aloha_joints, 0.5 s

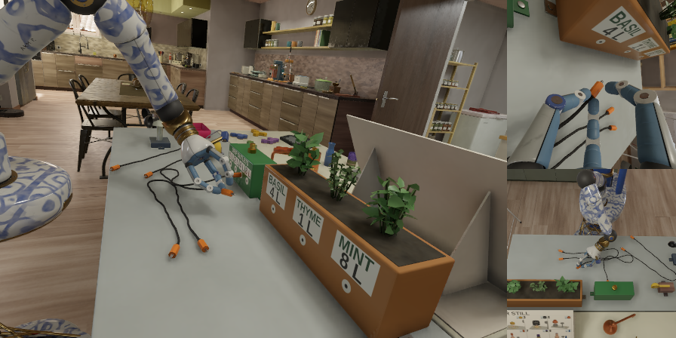R joints 15 43 40 115 80 -66 17, 590 -13 78, 52 -56 -64, -40 -83 39, 19, tips 0 -10 147, 28 16 146, -7 8 146. Torso joints 487. Base. Camera 487 -693 376, 24 91 -33, 97 -22 11
[0.257, 0.751, 0.707, 1.999, 1.402, -1.158, 0.289, 0.14, 0.000, -0.010, 0.147, 0.028, 0.016, 0.146, -0.007, 0.008, 0.146, 0.487, 0.000, 0.000, 0.000]

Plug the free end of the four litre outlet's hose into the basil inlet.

[0.651, 0.652, 0.708, 2.176, 0.743, -0.627, 0.218, 0.03, 0.000, -0.002, 0.144, 0.028, 0.016, 0.146, 0.002, -0.004, 0.139, 0.486, 0.000, 0.000, 0.000]
